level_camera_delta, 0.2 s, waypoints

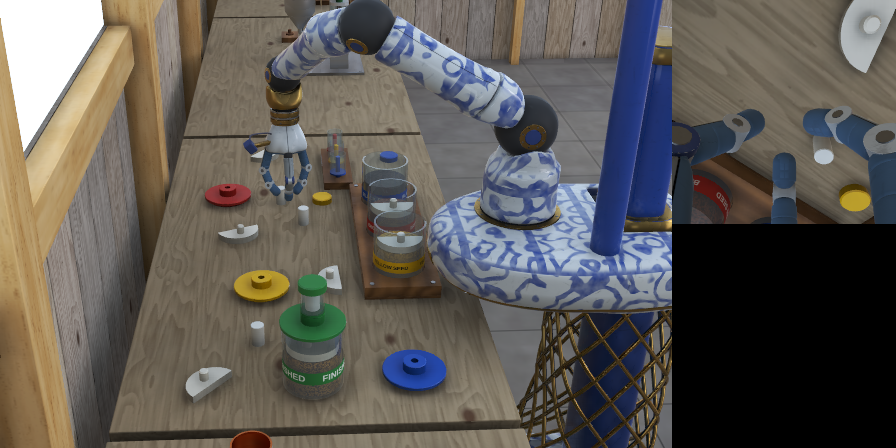R -102 847 1742, 1 99 -11, -16 11 98, 32, tips 0 -24 146, 21 12 146, -20 12 146. Base. Camera 1749, 0 47 88, 100 0 0

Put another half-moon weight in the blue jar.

R442527505508506501500t500500500i500500499m500500500 B500500500
